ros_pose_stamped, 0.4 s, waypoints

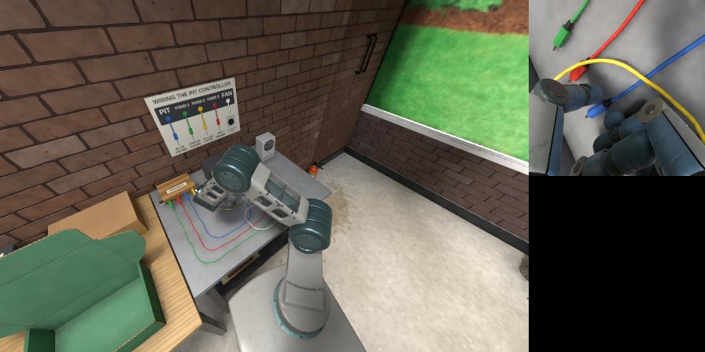R 605 56 3, 50 -36 -79, -22 83 -52, 11, tips 0 -35 160, -16 0 124, 0 -5 145, 23 0 95. Base. Camera 14 132 738, 64 -27 -72, -39 -92 0
pose: {position: {x: 0.6047, y: 0.0560, z: 0.0034}, orientation: {x: -0.176, y: 0.929, z: -0.236, w: 0.224}}
gripper: {position: 0.0107}
thumb: {thumb_x: 0.0000, thumb_y: -0.0347, thumb_z: 0.1600}
index: {index_x: -0.0163, index_y: 0.0000, index_z: 0.1243}
middle: {middle_x: 0.0000, middle_y: -0.0050, middle_z: 0.1454}
ring: {ring_x: 0.0228, ring_y: 0.0000, ring_z: 0.0954}
base: {forward: 0.0000, left: 0.0000, turn_left: 0.000}

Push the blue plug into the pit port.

pose: {position: {x: 0.6044, y: 0.0553, z: 0.0021}, orientation: {x: -0.177, y: 0.929, z: -0.237, w: 0.223}}
gripper: {position: 0.0000}
thumb: {thumb_x: 0.0000, thumb_y: -0.0119, thumb_z: 0.1570}
index: {index_x: -0.0190, index_y: 0.0000, index_z: 0.1212}
middle: {middle_x: 0.0000, middle_y: -0.0156, middle_z: 0.1357}
ring: {ring_x: 0.0238, ring_y: 0.0000, ring_z: 0.0981}
